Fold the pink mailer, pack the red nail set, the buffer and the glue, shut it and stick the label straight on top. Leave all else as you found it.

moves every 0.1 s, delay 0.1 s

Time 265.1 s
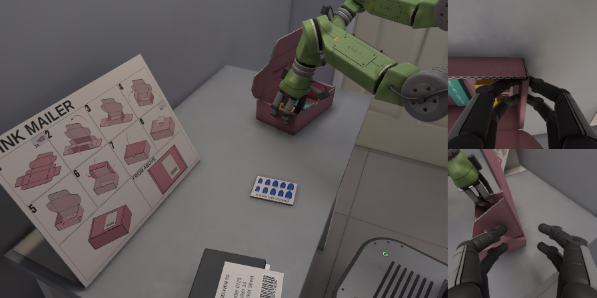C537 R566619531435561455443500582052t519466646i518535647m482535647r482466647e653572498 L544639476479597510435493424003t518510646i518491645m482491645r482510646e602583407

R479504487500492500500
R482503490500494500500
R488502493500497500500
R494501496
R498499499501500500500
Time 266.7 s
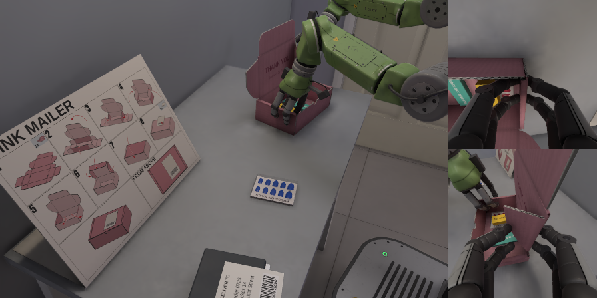C537 R559621526440561449435500576029t518476648i518521649m482522649r482481648e646571501 L544639476479597510436494424003t519509646i518491645m482491645r482510646e602583407

Ri500490499m500490499r500510499
R500500499i500489497m500489498
Ri500488496m500489497
Ri500487495m500488496
Ri500488495m500487495
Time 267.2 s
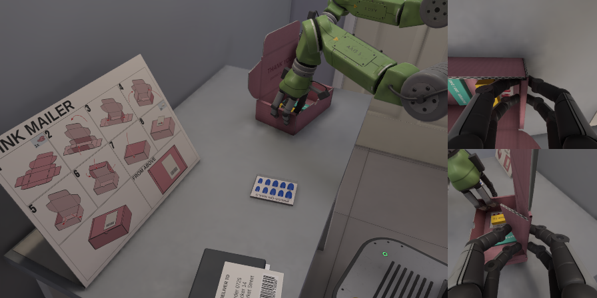C537 R558621526440561449435500576018t518475648i518509647m482513648r482492647e646571501 L544639476479597510436493424003t519510646i518491645m482491645r482510645e602583407

hold
hold
Ri500507503m500499501r500503498
Ri500511504m500499501r500505497
Ri500514505m500498501
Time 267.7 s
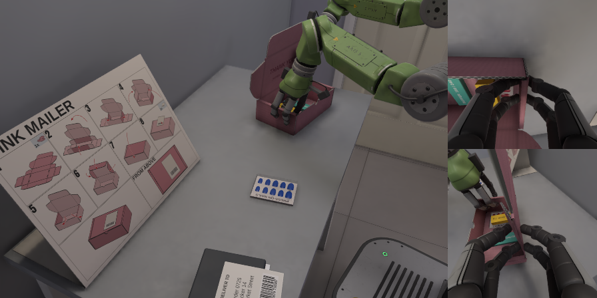C537 R558621526440562449435500576014t518476648i518506646m482510647r482490647e646571501 L544639476479597510435493424003t519510646i518491645m482491645r482510645e602583407

Ri500506502m500495499r500506497
Ri500497499m500492497
Rr500504498
Rt500501500i500499500m500497499r500501500
R501500499t500499500i500504501m500501500r500499500
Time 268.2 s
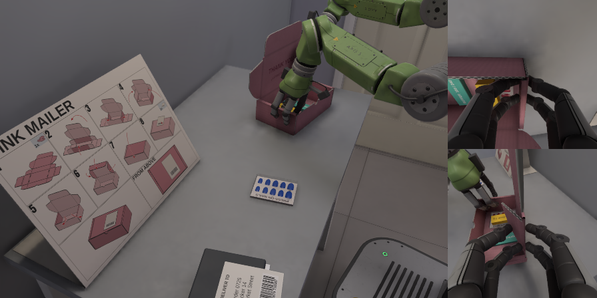C537 R559621526440561449435500576019t518477648i518511648m482511648r482492646e646571501 L544639476479597510435493424003t519510646i518491645m482491645r482510645e602583407

Rt500498500i500506501m500502500r500498500
R501499500t500498500i500505501m500502500r500498500
R501499500t500497500i500504500m500502500r500497500
R501499500500501500500t500496500i500505500m500504500r500494501
R502499500t500491499i500512498m500514498r500485500
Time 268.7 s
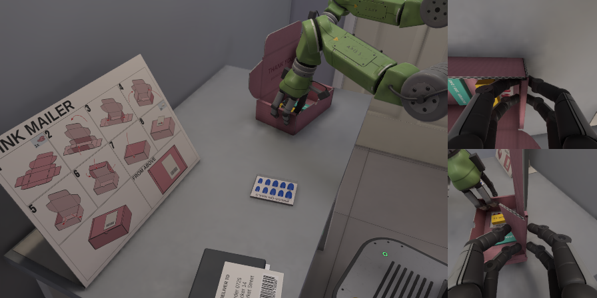C537 R559621527440561449435500576028t518473648i518518649m482515649r482490646e647571501 L544639476479597510435493424003t519510646i518491645m482491645r482510645e602583407

Rt500488498i500513498m500516498r500483500
R501499500i500509498m500512498r500486500
R501499500500501500500t501494498i500504499m500505499
R501499500
R501499500t501500500
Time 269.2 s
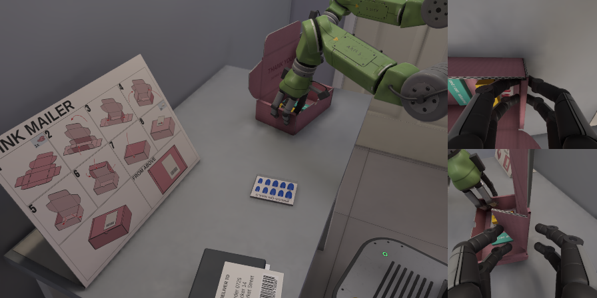C537 R560621527439561450436500577053t518461646i518530647m482529646r482472646e647571500 L544639476479597510436493424003t519510646i518491645m482491645r482510645e602583407

R504499502500499500500t500502500i500499500
R509499503500497500500t500503501
R513499507500496500500t500503501
R517499511500496500500t500504501
R519500514
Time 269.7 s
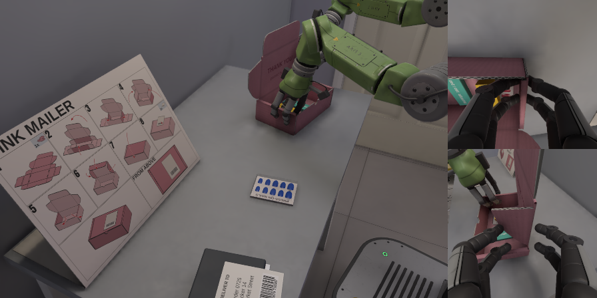C537 R564620530441561447433500574051t519462646i518529647m482529646r482472646e648570503 L544639476479597510436494424003t519510646i518491645m482491645r482510645e602583407

R519500514501499499500t499503500
R517500508504496499500t499502500
R515500501507492500500t500502500
R514500495510488500500t500503500
R514501491511486499500t500503500
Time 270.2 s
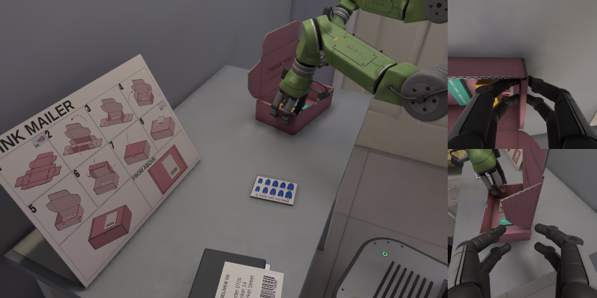C537 R574621534446565447427495568047t518466647i518529647m482529646r482472646e651569503 L544639476479597510436493424003t519510646i518491645m482491645r482510645e602583407

R513501489512486499500t500504500
R513501489512486499500 Li500532481m500532480r500466478
R513500490512486499500
R513500489512485499500
R512501489512485500500
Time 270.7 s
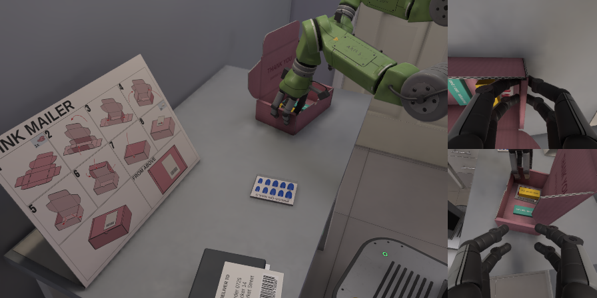C537 R582622529461578451411483543042t518470647i518529647m482529646r482472646e653569497 L544639476479597510436493424003t519509646i518491646m482491645r482510645e602583407

R512501490512486500500
R508501490512486499500
R502500491512486499500
R498500492511486499500
R497500492511485499500
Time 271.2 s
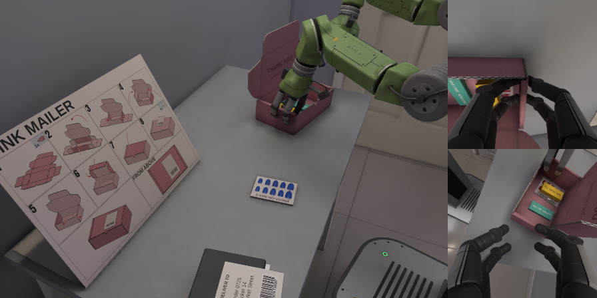C537 R586623524474589462403478514042t518470647i518529647m482529646r482472646e654571491 L544639476479597510436493424003t519509646i518491646m482491645r482510645e602583407

R497501492512485499500
R497501492512486500500
R497500492512486500500
R497500493512486500500
R497501493512486499500
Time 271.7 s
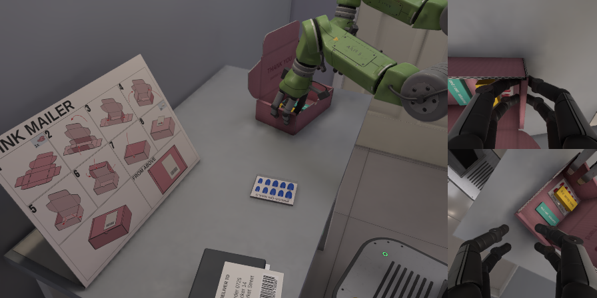C537 R584623520484596477404480482042t518470647i518529647m482529646r482472646e653573486 L544639476479597510436494424003t519509646i518491646m482491645r482510645e602583407

R497501492512486499500
R497501492512486500500
R497501492512486500500
R497500492512486500500
R498501492512486499500
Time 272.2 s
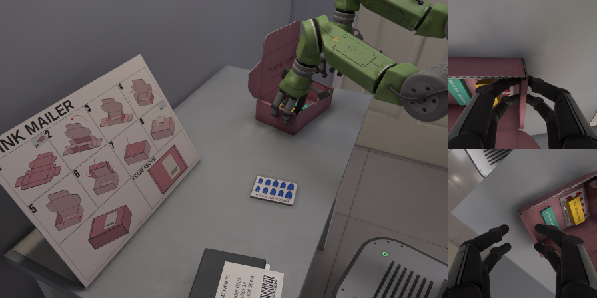C537 R582624517489599496412488453042t518470647i518529647m482529646r482472646e655577481 L544639476479597510436494424003t519509646i518491646m482491645r482510645e602583407

R497501492512486499500
R497501492512486500500
R498501493512486500500
R498503493511487500500
R497509496508491500500
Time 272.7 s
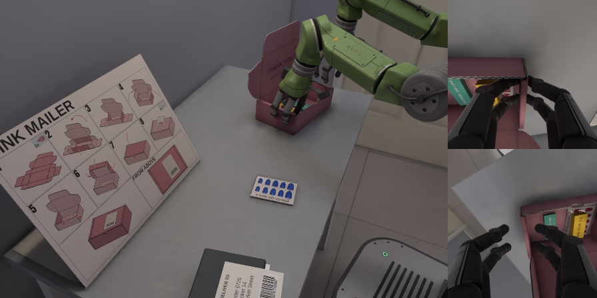C537 R581625514489598515428503431042t518470647i518529647m482529646r482472646e658582476 L544639476479597510436494424003t519509646i518491646m482491645r482510645e602583407

R497516499504495500500
R496520502
R496522503
R497520503500500500500
R498515502
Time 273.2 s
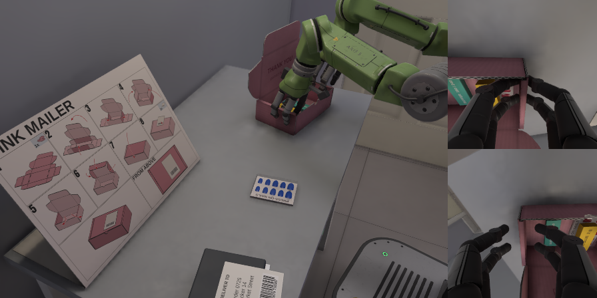C537 R579635515488597520433507426042t518470647i518529647m482529646r482472646e658585476 L544639476479597510436494424003t519509646i518491646m482491645r482510645e602583407

R500508500
hold
hold
R500499500
R500499500t500499500i500502500m500502500r500498500
R501495499t500495500i500506500m500506500r500494500
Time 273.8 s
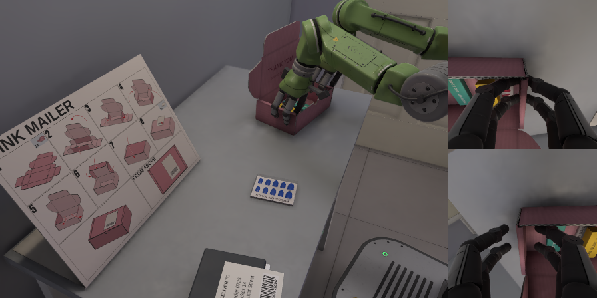C537 R578638515488597520433507426042t518470647i518529647m482529646r482471646e658586476 L544639476479597510436494424003t519509646i518491646m482491645r482510645e602583407

R502489498r500494500
R504482498500499500500t500496500
R505477497
R504476498499501500500e499498501 Le500500500
R504480499497503500500e497497502
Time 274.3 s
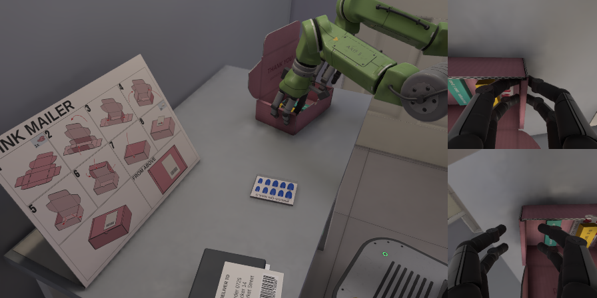C537 R580629514487597520433506426053t518465647i518534647m482535646r482466646e658584476 L544639476479597510436494424003t519509646i518491646m482491645r482510645e602583407

R504487502493507500500e494494505
R504494505490511500500
R503498507489514500500
R502498507488515500500
R503498506488514500500
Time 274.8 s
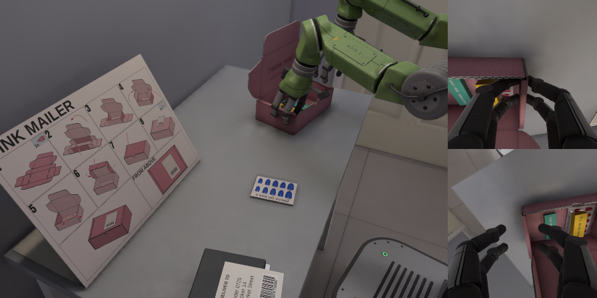C537 R582624516489599506421495439053t518465647i518534647m482535646r482466646e655580479 L544639476479597510436494424003t519509646i518491646m482491645r482510645e602582407

R504498506488514500500
R503498507488514500500
R503499507488514500500
R504499506488514500500
R504498507488514501500
